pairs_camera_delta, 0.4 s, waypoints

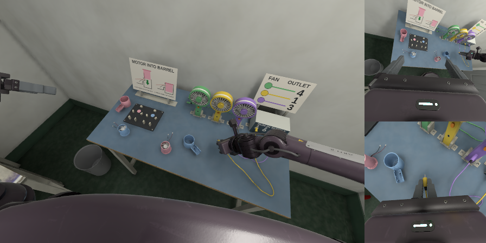R 183 99 706, -22 7 97, 91 -33 24, 10. L -413 -91 435, 47 1 88, 88 11 -46, 110. Base. Camera 741, 0 -57 -82

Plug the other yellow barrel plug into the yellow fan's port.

R: position x=-7 y=-65 z=+42 rotation rx=+0.3 ry=+16.9 rz=+21.7 grip=-10 | L: position x=+0 y=+0 z=+0 | base forward=+0 left=+0 turn_left=+0.0
